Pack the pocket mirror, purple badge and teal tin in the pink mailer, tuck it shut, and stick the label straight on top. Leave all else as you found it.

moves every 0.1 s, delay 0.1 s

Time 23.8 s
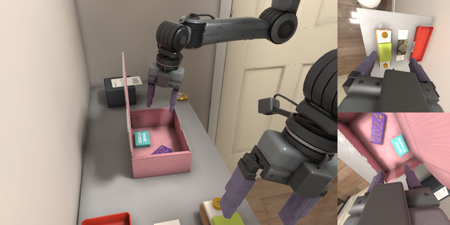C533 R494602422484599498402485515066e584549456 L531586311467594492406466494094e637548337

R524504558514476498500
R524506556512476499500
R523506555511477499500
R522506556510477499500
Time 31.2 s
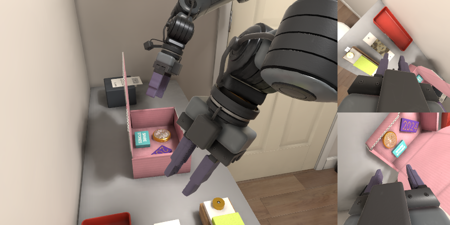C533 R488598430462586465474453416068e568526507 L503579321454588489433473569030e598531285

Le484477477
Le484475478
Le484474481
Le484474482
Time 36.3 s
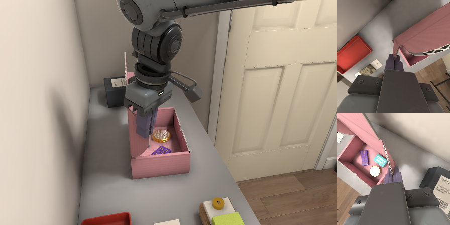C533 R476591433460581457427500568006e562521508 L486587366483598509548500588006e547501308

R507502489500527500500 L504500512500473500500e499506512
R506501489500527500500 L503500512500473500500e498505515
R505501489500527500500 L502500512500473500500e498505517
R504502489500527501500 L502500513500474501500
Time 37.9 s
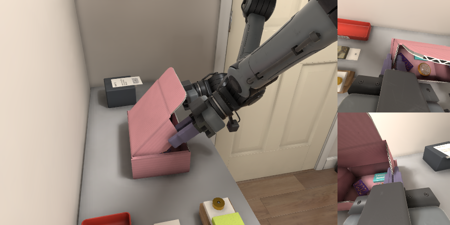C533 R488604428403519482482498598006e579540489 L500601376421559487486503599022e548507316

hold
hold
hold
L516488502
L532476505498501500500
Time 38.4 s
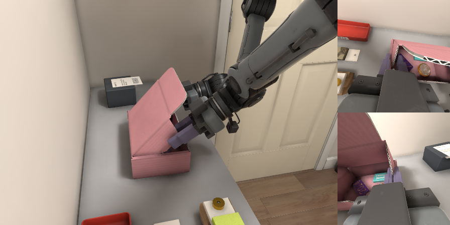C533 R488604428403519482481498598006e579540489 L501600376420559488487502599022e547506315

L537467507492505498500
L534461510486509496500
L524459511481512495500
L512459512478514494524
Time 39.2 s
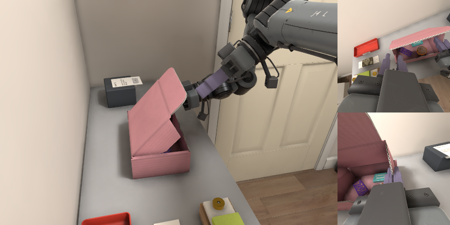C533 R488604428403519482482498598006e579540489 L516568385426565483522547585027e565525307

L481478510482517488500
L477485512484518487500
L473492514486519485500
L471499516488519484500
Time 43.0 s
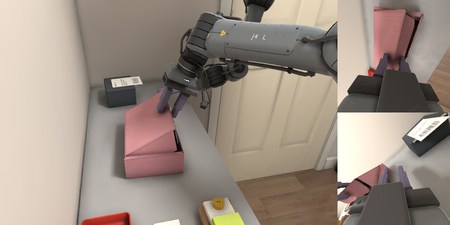C533 R489608453405518474489557581027e583533502 L498597402458591494590542513033e566531333

R485503532472504493500 L503508500
R491499536472504493500 L503509500
R496495542472504493500 L503509500
R498492543472505493500e505492512 L502507499500500500521
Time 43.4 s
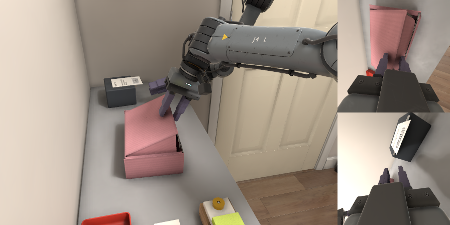C533 R481609468405516472500587549027e583533502 L499600402458591494590542513033e566531332

R496492539472505493500e503493509 L501505499
R492493529474504494500e501497504 L501504499
R494496516484503496500 L503505500
L506506500
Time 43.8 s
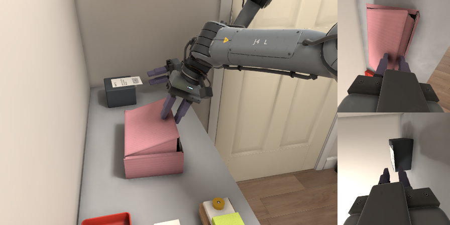C533 R479606485405514472513599506027e585530506 L500602402458590494590543513033e566531332

L507505500
R500500500500500500500 L505504501
L505508501
L505512501
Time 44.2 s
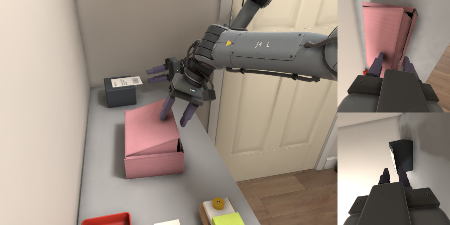C533 R479606485405514472513599504027e585530506 L502604402458590494589543513055e567531332

L504513501
L503513501e497497504
L502513501
L501511500
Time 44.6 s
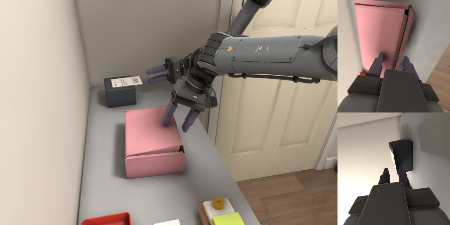C533 R479606486405514472513599504027e585530506 L503609403458590494590543513055e566531332

L501508500
L500505500
L500503500
L500500500
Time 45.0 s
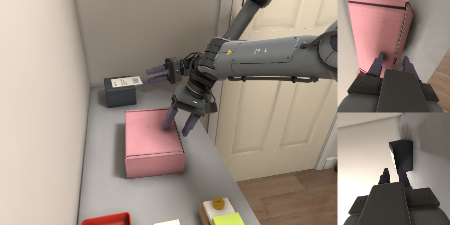C533 R479606486405514472513599504027e585530506 L503613403458590494590543513055e566530333

L500492500
L500481500500501500500
L500466499500508500500
L500458498501515500460
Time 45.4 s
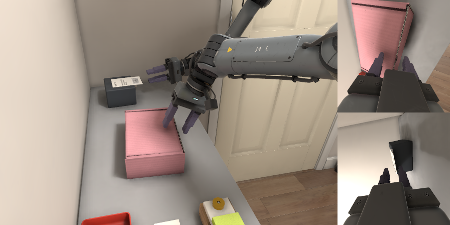C533 R479606486405514472514599504027e585530506 L504609403458591495590543512054e566531332

L497468495502521501460
L495484493502525503460
L491494491502526504500
L487497491502526504500
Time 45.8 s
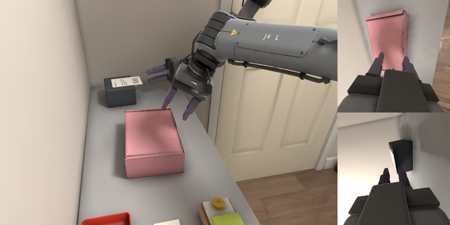C533 R479606486405514472514599504027e585530506 L503596401456589509588545486054e565528320

L481496490502526503460
L476494488502526503473
L472495485502527502500
L470497482502527502500
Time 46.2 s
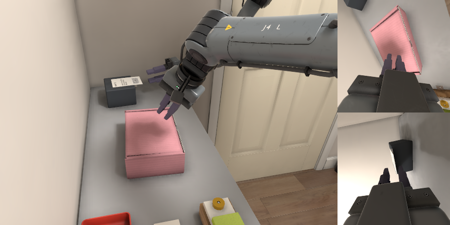C533 R479606486405514472513599504027e585530506 L493594396460586531571550451014e557517308

L468498481503526503500
L470500482504523503500
L482499489503514502500
R500500500 L495499497
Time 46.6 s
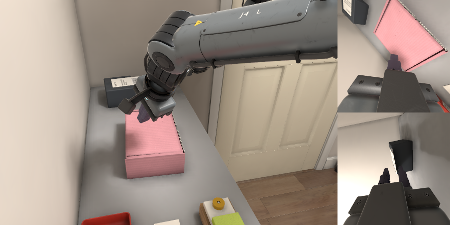C533 R479606486405514472513599504027e585530506 L481593388471584546549555432000e553511307

L501501501500501500500
hold
hold
R486502496
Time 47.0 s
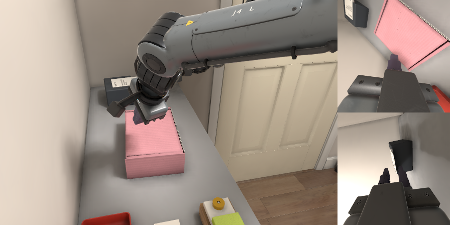C533 R479606486405514472513599504027e585530506 L480593387472583548545556430000e552510307

R473504492500500500473
R473503492
R482503495500501500500
R492502498
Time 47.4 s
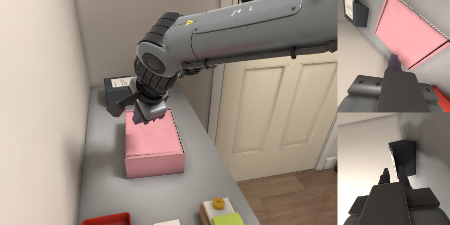C533 R469607483405514472513599504027e578534500 L480593387472583548545556430000e552510307

hold
hold
hold
hold
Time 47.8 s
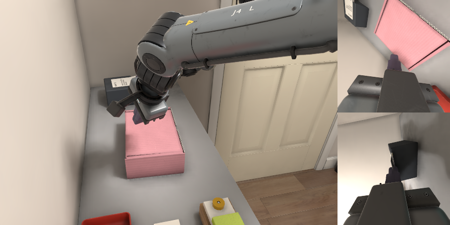C533 R468607482405514473513599504000e578534500 L480593388472583548545556430000e552510307

hold
R505493502
R511484504
R520476507
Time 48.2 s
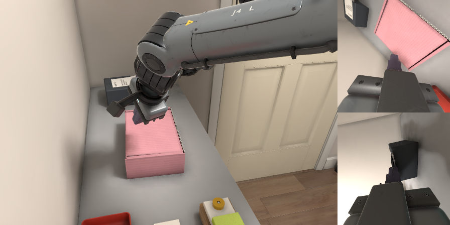C533 R469605483405514473513599504000e581531504 L480593387472583548545556430000e552510307

R522471503e517475533
R521476485500502500500e513482522
R517484465500504501500
R514494450499504501500
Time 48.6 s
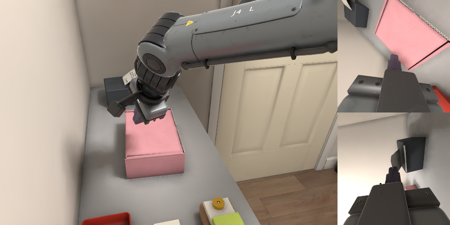C533 R477595482404515474514599504000e586524514 L480593388472583548545556430000e552510307

R511499446499504501500
R511500446500504500500
R513500446500504500500e505520475
R513501446500503500500e504521472
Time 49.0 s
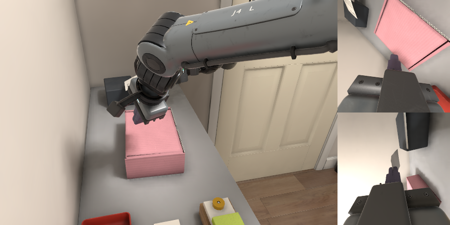C533 R484594456403514481514599503000e591533504 L480593388472583548545556430000e552510307

R512501445500502500500e505521469
R512501445500502500500e505520466
R512501445e504519463
R510502445500501500500e503518461
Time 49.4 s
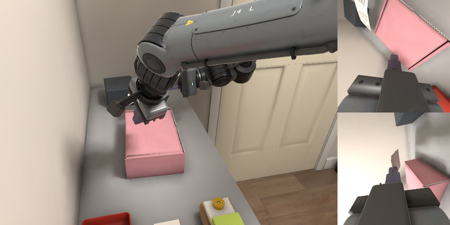C533 R489594435402514485514599502000e593540493 L480593388472583548545556430000e552510307

R510502445e502516458
R510501444e501514457
R509502448e501511458 L499501503
R506510469e500507470 L496510517
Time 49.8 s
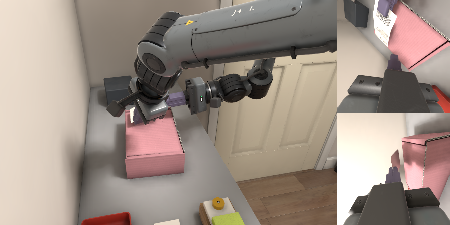C533 R493595410402514486514599502000e594547475 L480593388472583548545556430000e552510307

R503517491e499503482 L493520531
R503521503e500502488 L494524533
R505519502e501501490 L497523524
R504512499e501501494 L498520511
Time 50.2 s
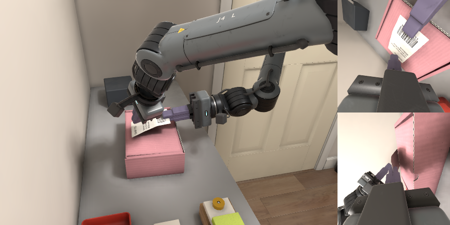C533 R495601403402514486514599502000e594549465 L477600398472583549545556430000e550512321

R501504500500500500518e500501498 L499517506
L500515502
L500511500
L500507499
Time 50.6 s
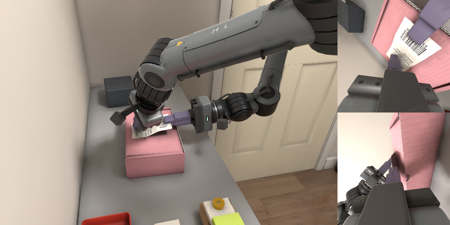C533 R496604402402514486514599502000e594549463 L477608402472583548545556430000e550514330

hold
R501500500
hold
hold
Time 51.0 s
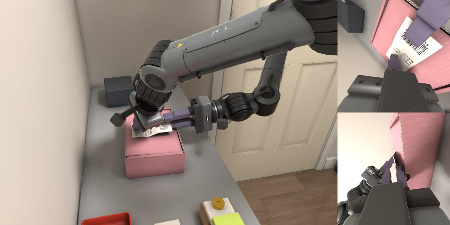C533 R496604402402514485514599502018e594549463 L477608402472583549545556430000e551515330

hold
R510500502
R520499505
R526496513
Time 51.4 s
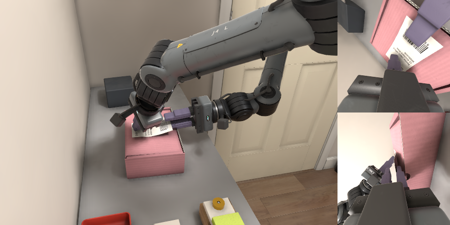C533 R498604402402514485513599502018e595549464 L477608402472583549545556430000e551515330

R524490522
R517487530
R508484535500500500519e505489538 L501505499
R503483537e501487539 L502498499
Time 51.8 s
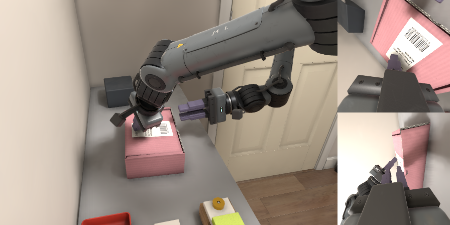C533 R508600413402514485514599502018e602545479 L477608402472583549545556430000e551515330

R503483538e502485538 L505492500
R504483537e503483536 L519494503
R503484535e503483532 L530500506
R502491521e501489519 L524509505
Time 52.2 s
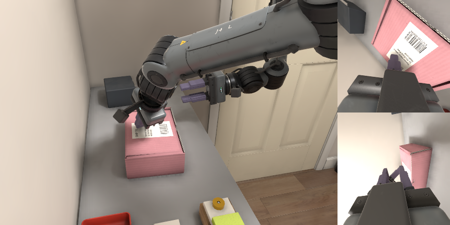C533 R509592430402514485514599502037e603538496 L482606402472583548545556430000e553517322

R501497506 L509514502
L500509500
L500506499
L502498499
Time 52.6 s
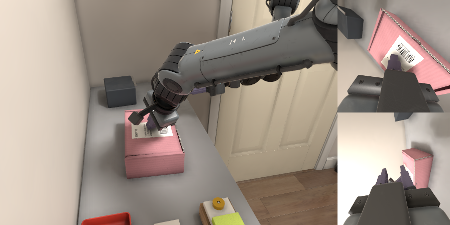C533 R510590433402514485514599502037e603537497 L487609404472583549545556431000e554518322

L505491500
L518492502
L527499504
L522511503
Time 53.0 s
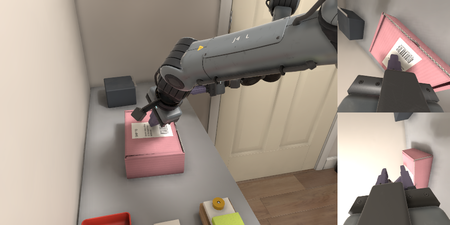C533 R510590433402514485514599502037e603537497 L490606404472583548545556430000e555518318

L507515501
L500510501
L500506500
L500498501
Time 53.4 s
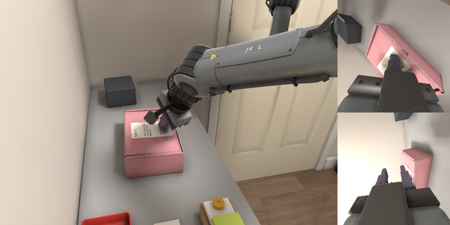C533 R510590433402514485514599502037e603537497 L495609405472583548545556431000e558521317

L500490504
R500500500 L497490512
L494498518
L496509514
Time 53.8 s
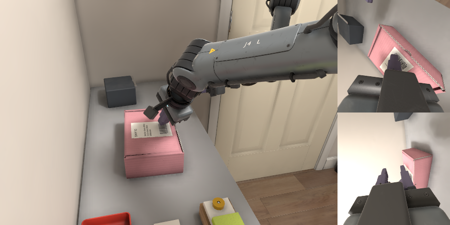C533 R510590433402514485514599502037e603537497 L494606408472583548545556430000e556520320

L500515505
L501511499
L501506498
L500498498
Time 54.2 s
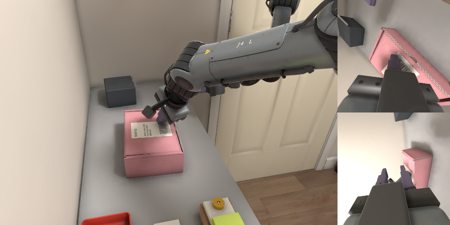C533 R510590433402514485514599502037e603537497 L494609411472583549545556431000e556521323

L496490497
L483491496
L473498496
L481508499
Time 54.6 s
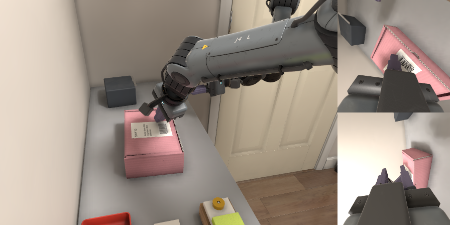C533 R510590433402514485514599502037e603537497 L489607410472583548545556430000e554518326

L495513500
L501510500
L501506499
L500498498
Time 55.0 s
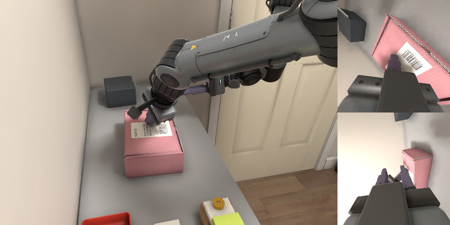C533 R510590433402514485514599502037e603537497 L485609410472583549545556431000e553518329

L497491498
L484492497
L474499496
L481507498
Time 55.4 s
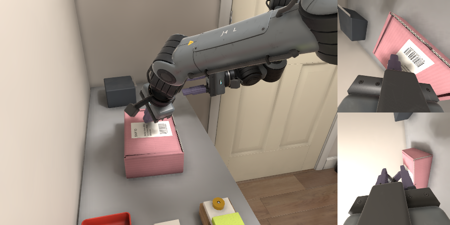C533 R510590433402514485514599502037e603537497 L482607409472583548545556430000e552516329

L494512500
L501509500
L502505499
L502498498
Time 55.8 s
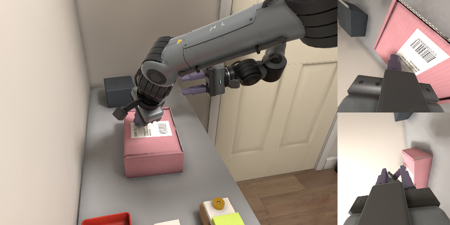C533 R510590433402514485514599502037e603537497 L477608408472583549545556431000e551514337

L503492493
L505493477
L505500463
L504508472
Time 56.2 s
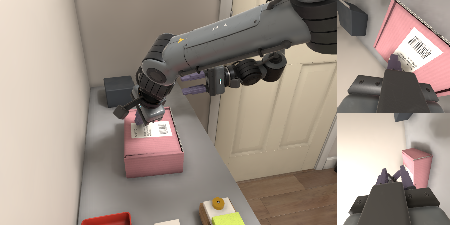C533 R510590433402514485514599502037e603537497 L478606404472583548545555430000e551515329

L502512491
L500508502
L501506501
L503499501
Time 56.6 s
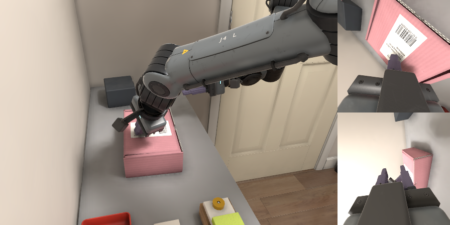C533 R510590433402514485514599502037e603537497 L479608397472583548545556431000e552516323

L507492501
L518493503e504500481
L525500503
L519509502
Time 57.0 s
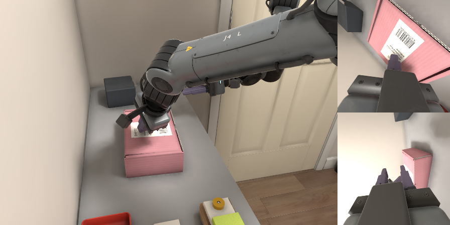C533 R510590433402514485514599502037e603537497 L483606397472583548545556430000e553516319

L507514501
L499509501
L501506500
L503498500
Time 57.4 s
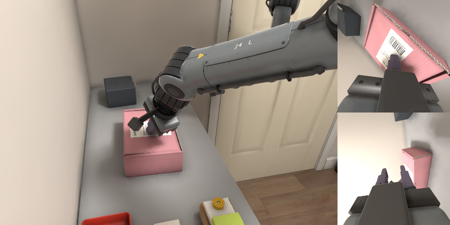C533 R509590433402514485514599502037e603537497 L487609398472583548545556431000e555518317

L507491500
L517492503
L524499504
L519510504
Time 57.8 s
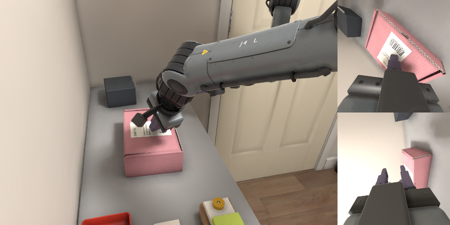C533 R510590433402514485514599502037e603537497 L491606398472583548545556430000e556518313

L506515501
L500510501
L501506499
L501495499
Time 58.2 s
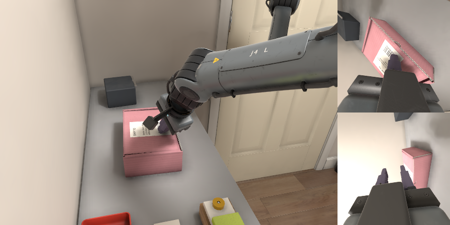C533 R509590433402514485514599502037e603537497 L495609399472583549545556431000e559520312

L502481499500500499538
L506462498
L512450495
L522449492
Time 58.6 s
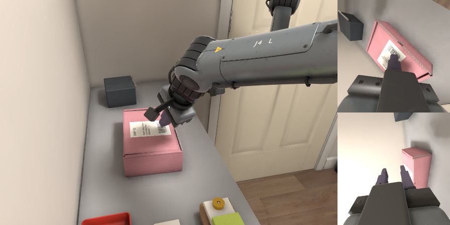C533 R510590433402514485514599502037e603537497 L497600399472583549545556431000e558518307

L528456491
L519474494
L506491498
hold
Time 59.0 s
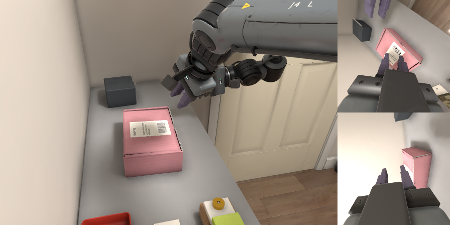C533 R510590433402514485514599502037e603537497 L506582395472583548545556431033e560513296

hold
hold
hold
hold
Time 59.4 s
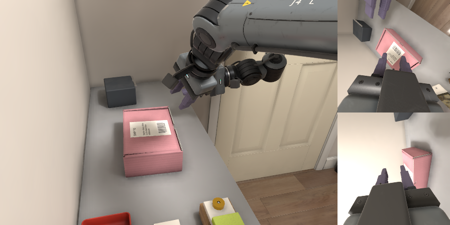C533 R510590433402514485514599502037e603537497 L506582396472583549545556431038e560513296

hold
hold
hold
hold
